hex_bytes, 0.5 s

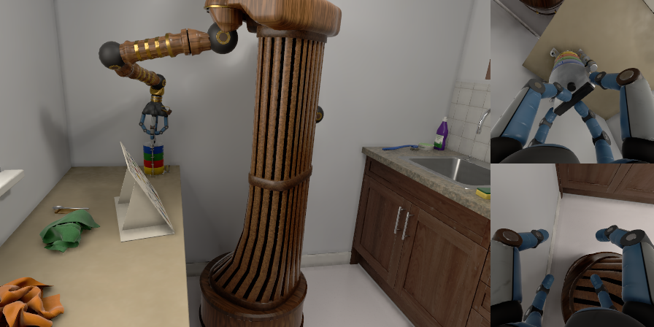R 261 796 1931, 54 83 15, -33 38 -86, 126, tips 0 -73 179, 73 0 179, 0 73 179, -73 0 179. L -483 424 1832, -11 99 -2, 15 0 -99, 96, tips 0 57 179, 15 0 165, 1 -59 178, -19 0 166. Base. Camera 1447, 1 30 95, 100 -5 0

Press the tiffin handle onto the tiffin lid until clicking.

7F87FE7FE8008008005AC8008008008008008008008008008008008007DF7FE72D80080080094C800800800800800800800800800800800800800800800
